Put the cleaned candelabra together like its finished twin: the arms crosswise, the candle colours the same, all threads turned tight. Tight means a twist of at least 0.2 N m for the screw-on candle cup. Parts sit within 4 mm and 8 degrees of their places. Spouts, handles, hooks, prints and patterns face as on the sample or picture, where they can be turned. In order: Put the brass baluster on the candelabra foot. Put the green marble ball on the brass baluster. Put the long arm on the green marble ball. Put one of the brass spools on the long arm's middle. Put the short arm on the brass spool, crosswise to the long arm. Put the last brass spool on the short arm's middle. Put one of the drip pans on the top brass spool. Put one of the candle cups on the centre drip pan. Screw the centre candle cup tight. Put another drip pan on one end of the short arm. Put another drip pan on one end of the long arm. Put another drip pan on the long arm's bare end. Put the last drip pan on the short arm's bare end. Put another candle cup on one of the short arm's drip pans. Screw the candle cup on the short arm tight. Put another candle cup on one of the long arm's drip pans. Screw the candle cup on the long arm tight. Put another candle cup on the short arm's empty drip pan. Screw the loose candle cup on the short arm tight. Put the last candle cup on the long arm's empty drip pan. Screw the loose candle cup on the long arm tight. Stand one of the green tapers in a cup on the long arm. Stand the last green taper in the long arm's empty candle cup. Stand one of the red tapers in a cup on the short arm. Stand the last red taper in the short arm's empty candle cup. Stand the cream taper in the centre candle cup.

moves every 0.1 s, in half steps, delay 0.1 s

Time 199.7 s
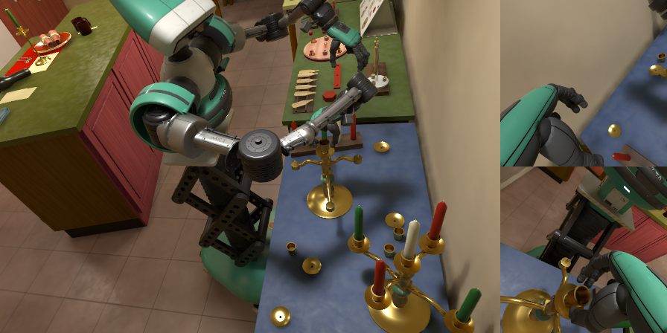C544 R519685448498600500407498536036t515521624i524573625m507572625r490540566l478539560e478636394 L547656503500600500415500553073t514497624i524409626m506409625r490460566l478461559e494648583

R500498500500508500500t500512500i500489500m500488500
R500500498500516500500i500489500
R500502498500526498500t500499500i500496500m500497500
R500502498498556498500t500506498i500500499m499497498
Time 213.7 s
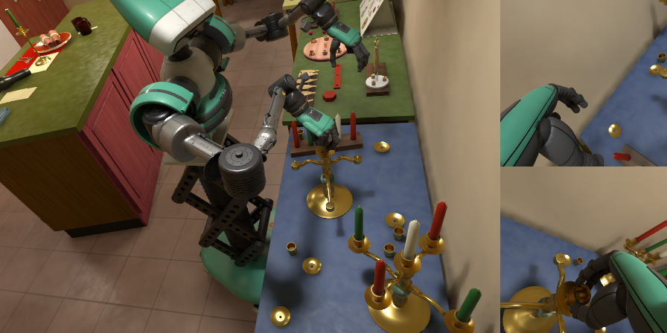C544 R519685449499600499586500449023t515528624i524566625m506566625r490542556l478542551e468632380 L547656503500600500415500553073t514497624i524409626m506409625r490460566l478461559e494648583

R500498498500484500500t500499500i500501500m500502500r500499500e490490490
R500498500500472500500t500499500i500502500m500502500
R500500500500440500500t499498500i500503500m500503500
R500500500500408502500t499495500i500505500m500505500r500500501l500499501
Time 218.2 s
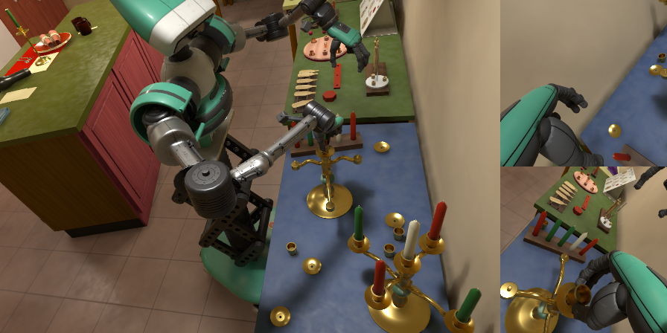C544 R519686448499600500530500595023t513528624i524565625m506566625r490541557l478541552e452629368 L547656503500600500415500553073t514497624i524409626m506409625r490460566l478461559e494648583

R500500500498488500500i500501500m500501500r500499501l500499501
R498500500498482500500t500499500i500502500m500502500
R500500500500464500500t500498500m500503500
R500500500502436500500t500498500i500503500m500503500
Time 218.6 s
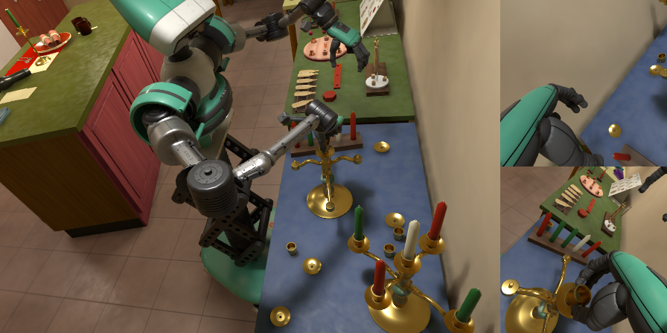C544 R519686448499600499523501597026t513526624i524567625m506567625r490541557l478541552e454630369 L547656503500600500415500553073t514497624i524409626m506409625r490460566l478461559e494648583

R502500500502416500500t501495500i500504500m500505500r500500502l501499502e554514541
R502500500500408500500t501497500m500503500r500499506l501498503
R502498500500408500500t501498500l501499505
R498500500500408500500i500501500r500500503e562502562
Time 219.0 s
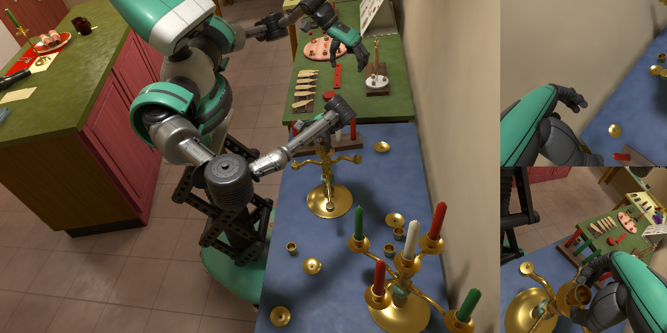C544 R519686448499600500472500596035t514522624i524571625m506572625r490540560l479540554e463632376 L547656503500600500415500553073t514497624i524409626m506409625r490460566l478461559e494648583

R500500500500408500500t501500500r500500502l500500503
R500500500500408500500r500500502
R500500500500428500500l500500502
R500500500500462500500r500500502
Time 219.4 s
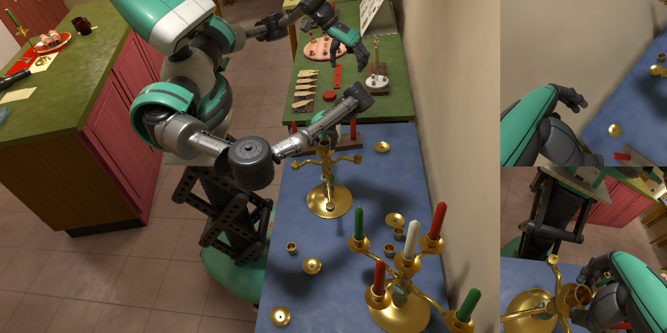C544 R519686448498600500420499561036t515522624i524572625m506573625r491540564l479539558e475633388 L547656503500600500415500553073t514497624i524409626m506409625r490460566l478461559e494648583

hold
hold
hold
R500500500500504500500t500503500i500497500m500498500e500492498
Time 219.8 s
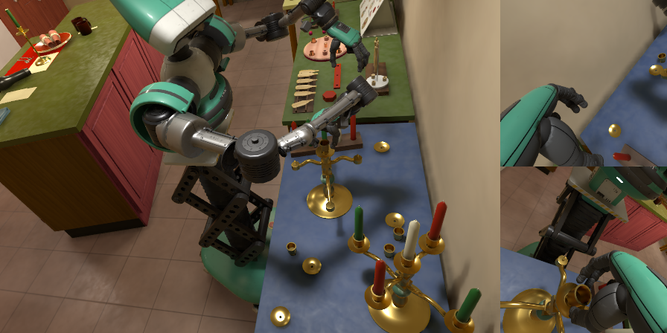C544 R519686448498600500411499546036t515522624i524572625m506573625r491540566l479539559e477634391 L547656503500600500415500553073t514497624i524409626m506409625r490460566l478461559e494648583

R500500502500508500500t500508500i500491500m500492500
R500498502500516500500t500512500i500488500m500489500
R498498500500524500500i500494500m500490500
R498498498498544500500t500502499i499498499m500500499
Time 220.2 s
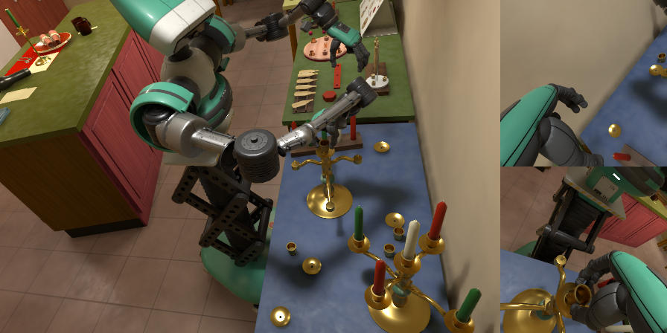C544 R519686448498600500414499551025t515526625i524566626m506566625r491540566l479539559e476633390 L547656503500600500415500553073t514497624i524409626m506409625r490460566l478461559e494648583

R498500500498564500500t502508497i499496498m500498498r500501499l500500499
R500500500500574500500t503514496i499494498m500496497r500500497l500500497e455498445
R500498500500572500500t503516496i499492498m499493498l501500497
R498496500500548500500t503511498i499495499m499495499r500500497
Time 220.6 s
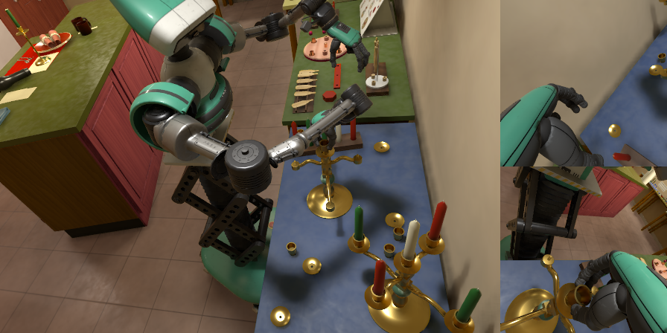C544 R519686448498600499440500580024t514526624i524565625m507566625r491540565l479539558e470633383 L547656503500600500415500553073t514497624i524409626m506409625r490460566l478461559e494648583

Rr500500497l501501498
Rm500495498l500500498
R500498500t504512497r499500497l500500498
Rt504513496i499494498m500494497r499500497l500500498
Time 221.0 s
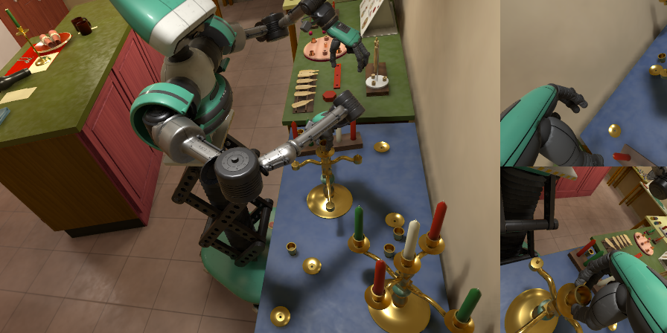C544 R519686448498600499458500591024t514526625i524565626m506566625r491540561l479540555e466633378 L547656503500600500415500553073t514497624i524409626m506409625r490460566l478461559e494648583

Rt504515496i499493498l500501498
Rm500493498r500501498l500501498
R498496500r500501498l500501498
hold
Rr500501499l500501499
R498496500
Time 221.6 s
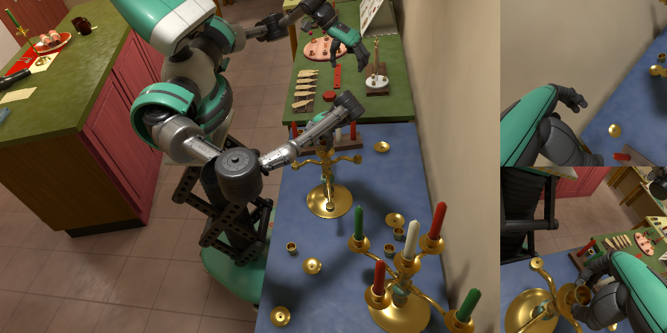C544 R519686448498600499457500590023t514527624i524565626m506566625r490541557l478541551e466633378 L547656503500600500415500553073t514497624i524409626m506409625r490460566l478461559e494648583

hold
Rr500502499
R498498500500508500500t505525492i498487496m499488495r500501500
R498500500500520500500t507538483i497481492m499482491l501500501
R498502500500546498500t507541480i496479491m499480490
R498500500498574498500t508542480i496479492m499480491r499501500l501500500e450490458
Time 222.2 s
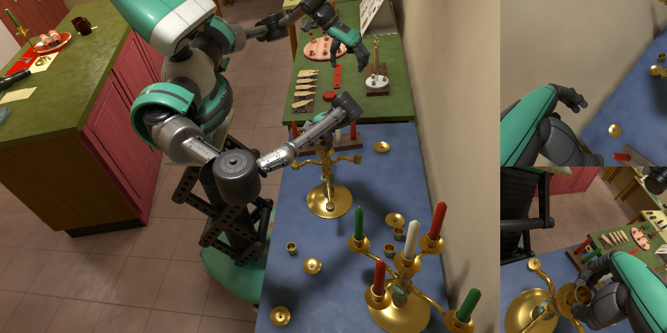C544 R519686448498600500466500594021t514528624i525563625m506565625r490542556l478542551e465633377 L547656503500600500415500553073t514497624i524409626m506409625r490460566l478461559e494648583

R498500500498596498500l500500499
R498500500498604500500t508541480e440474458
R498500500500602500500t508537483i495481493m500482492r500500499
R500500500500596500500t509533486i496483494m500484493
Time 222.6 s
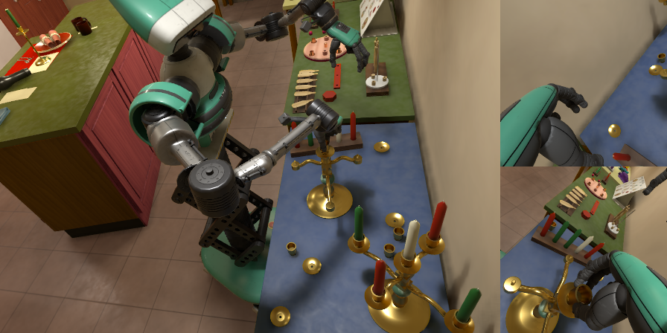C544 R518686448498600499529502596020t512529624i525563625m505565625r489543556l478542551e454630369 L547656503500600500415500553073t514497624i524409626m506409625r490460566l478461559e493648583

R500500500500584498500t510529489i496485495m500485494
R502500500500552498500t510527491i497486496m500487495
Rt510525491i497487496
Rt510524492i498488496m500488495
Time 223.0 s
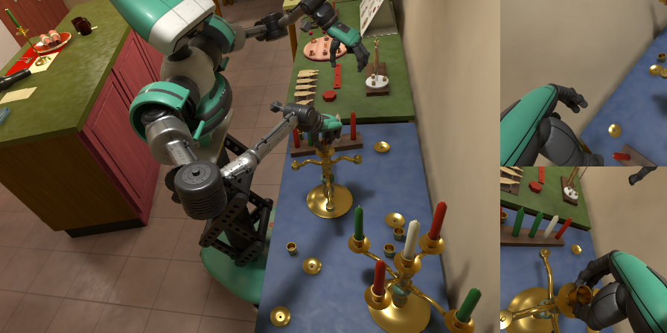C544 R519686449499600500569501572021t512528624i524563626m505565625r490543556l478542551e448627366 L547656503500600500415500553073t514497624i524409626m506409625r490460566l478461559e493648583

Rt509523493i498489496m500489496
Rt509525492i497488496m500488496
R500502500500522502500t509526491i497487496m500488495e502490502
R500502500498552502500t510528490m500487495
R500502498498572500500t510529489i498486495m500486494
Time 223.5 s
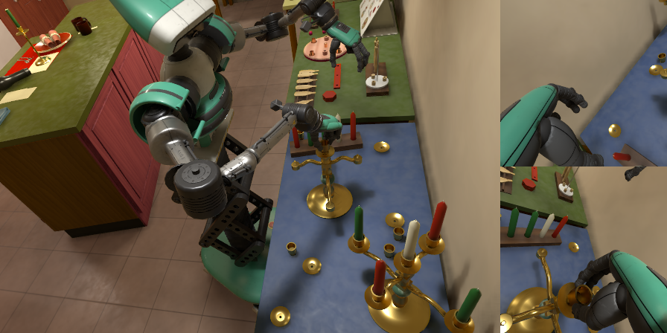C544 R519686449499600500575501566021t513528624i524563625m506566625r490543556l478542551e449626366 L547656503500600500415500553073t514497624i524409626m506409625r490460566l478461559e493648583

R500502498498580498500t510530489i497485495
R500502498500580498500
R500502498498582500500t511529489m499485494
R502502498498582500500t513529489i497486495e558496540
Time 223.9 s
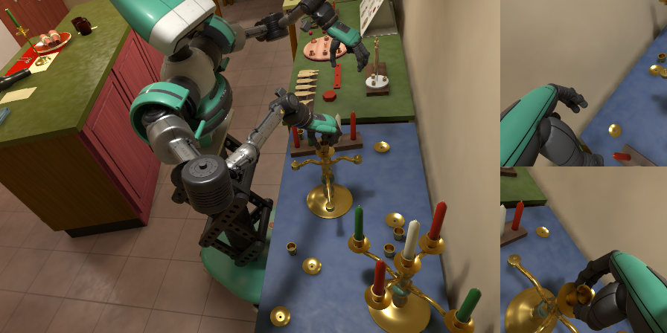C544 R519686449500600500598500520021t511528624i524563625m507566625r490543556l478542551e452625368 L547656503500600500415500553073t514497624i524409626m506409625r490460566l478461559e494648583

R502502498498580500500
R499502496498558500500
R499502496498530502500t516528490m499485494
R499502494500510502500
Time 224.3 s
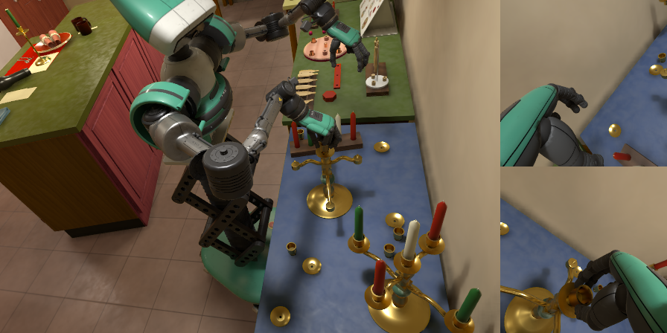C544 R519686449500600499597500475020t509529624i524562625m507566625r490543556l478542551e462625375 L547656503500600500415500553073t514497624i524409626m506409625r490460566l478461559e494648583

Rt518527490i497488496m499486494
Rt518526490i497489496
Rt512517496i498492498m499491497
R498498498498500500500t503504499i499498499m499498499
R498496498t500499500i500501500m500501500
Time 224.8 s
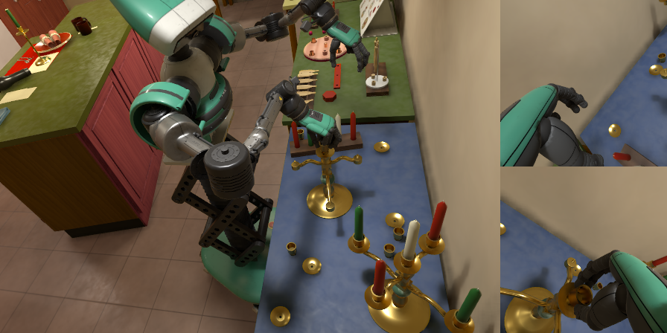C544 R519686449500600499597500474021t509528624i525562625m507566625r490543556l478542551e463625376 L547656503500600500415500553073t514497624i524409626m506409625r490460566l478461559e494648583

R498496498t500499500i500501500m500501500
R497490496500500500500t501498500i500502500m500501500
R497476494t501498500i499502500m500502500
R499466484t502494500i499508500m500506500r500499502l500499501
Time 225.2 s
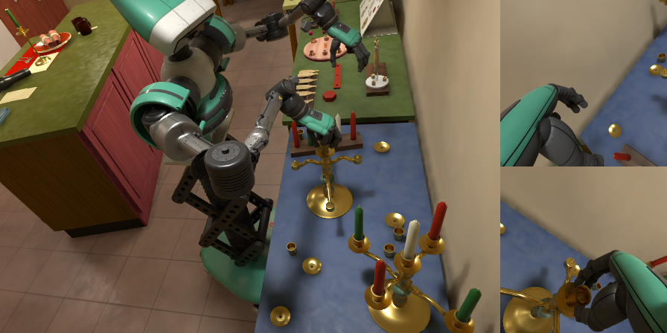C544 R519685449500600498597500474026t509526624i525565626m507569626r490543556l478542551e463625376 L547656503500600500415500553073t514497624i524409626m506409625r490460566l478461559e494648583

R506468456500502500500t504490500i500513499m500511500r500497503l501498505
R522488433t504486500i499518499m499515500r500498506l500499504e453492464
R544524429502504500500t504484501i499517500m499517500r500499504l501498504
R564558438502504500500t502486500i499513500m499513499l501499504
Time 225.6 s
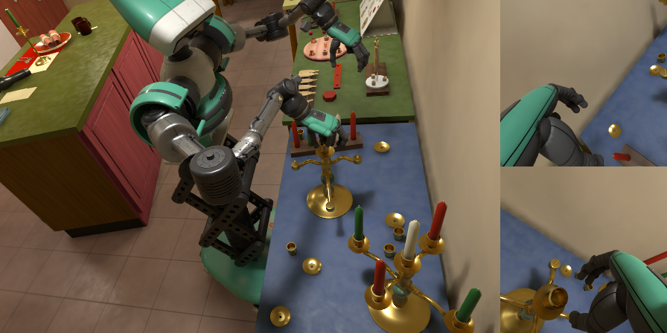C544 R521680439500600499596500473053t513514624i524581625m507582626r490540560l478540555e457623371 L547656503500600500415500553073t514497624i524409626m506409625r490460566l478461559e494648583

R572580450500504500500m500506499r500500502l501499504
R574588460500504500500t501496500m500502500r500500502
R572592469500504498500r500500502
R572594471500504498500r500500502e533534526
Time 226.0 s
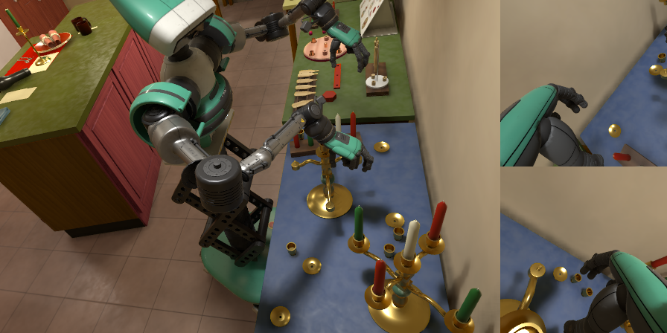C544 R535696429499600499595500470073t515503624i524591625m506591625r490540563l479539559e457629371 L547656503500600500415500553073t514497624i524409626m506409625r490460566l478461559e494648583

R570596473500504498500r500500502l500500501e536534532
R571596475500504498500r500500502e537538536
R569598477502504498500e536546540
R569598477502504498500e537550546
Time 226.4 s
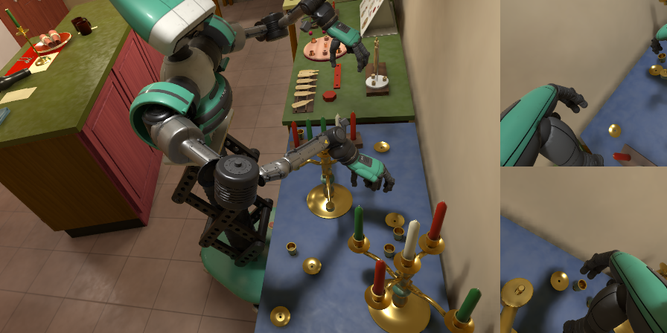C544 R549715424500600499595500468074t515502625i524591625m506592625r490540565l479539560e464636377 L547656503500600500415500553073t514497624i524409626m506409625r490460566l478461559e494648583

R567598478500504498500e536552554
R563598478500504498500e535554561
R556594482e532554563
R540582487500504498500
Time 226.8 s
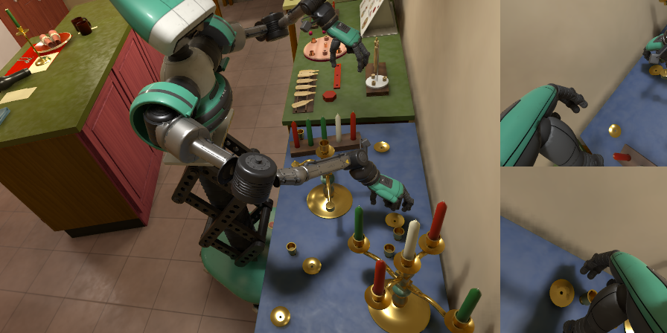C544 R562734418500600499594500465074t515503625i524591625m506592625r490540566l479539560e472646387 L547656503500600500415500553073t514497624i524409626m506409625r490460566l478461559e494648583

R522548496500502498500
R508516501
hold
R498500502
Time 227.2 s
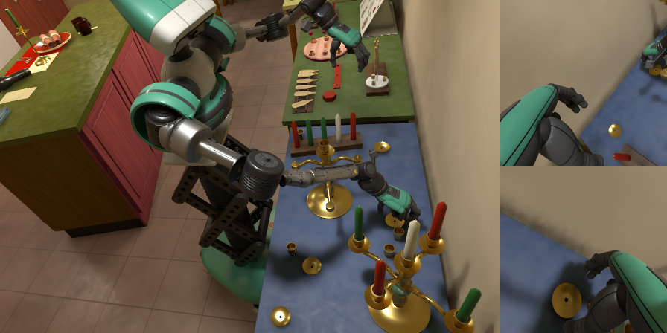C544 R567743417500600499593499464074t515503625i524591625m506592625r490540566l479539560e475653395 L547656503500600500415500553073t514497624i524409626m506409625r490460566l478461559e494648583

hold
hold
hold
R500502502
R500502502
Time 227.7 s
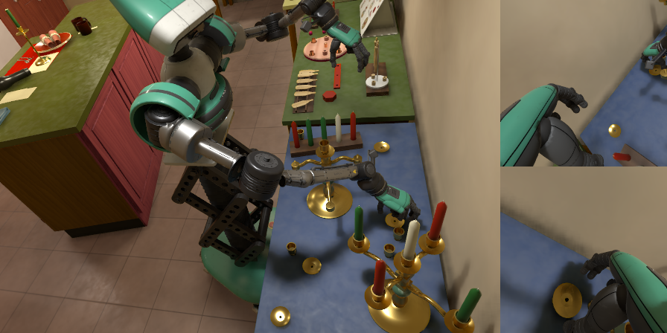C544 R566743417500600499593499464074t515503625i524591625m506592625r490540566l479539560e475653395 L547656503500600500415500553073t514497624i524409626m506409625r490460566l478461559e494648583

hold
hold
R500520502t500503500i500495500m500496500
R500538502t500504500i500494500m500495500
R500546502i500494500m500495500
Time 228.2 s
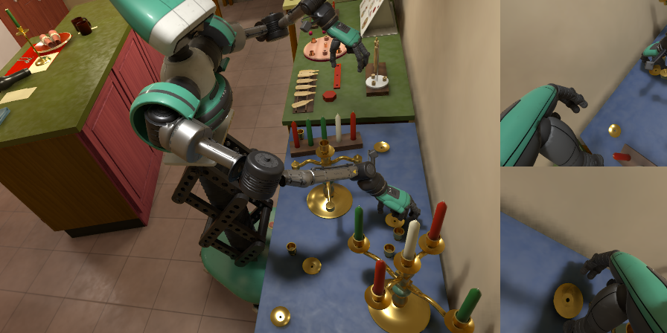C544 R567744418501600499593499464072t515503625i524590625m506591625r490540566l479539560e475654396 L547656503500600500415500553073t514497624i524409626m506409625r490460566l478461559e494648583

R502536500502500500500t500504500i500494500m500495500
R500520500t500504500i500494500m500495500
Ri500495500m500495500
Rt500504500i500495500m500495500
